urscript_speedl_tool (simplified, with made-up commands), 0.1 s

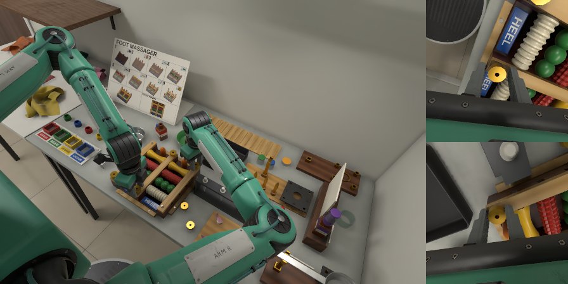R -19 712 550, -1 100 0, -71 0 -70, 26. L -215 712 437, 0 100 0, 30 1 96, 35. Base. Camera 780, 5 73 69, 100 -6 0

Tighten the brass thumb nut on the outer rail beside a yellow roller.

right: speedl(in_tool([0.000, 0.000, 0.000, 0.00, 0.00, 0.00]), a=5)
right: rq_move(255)
left: speedl(in_tool([0.003, 0.002, -0.006, -0.05, 0.06, -2.28]), a=5)
left: rq_move(173)
set_base([0.000, 0.000, 0.00])
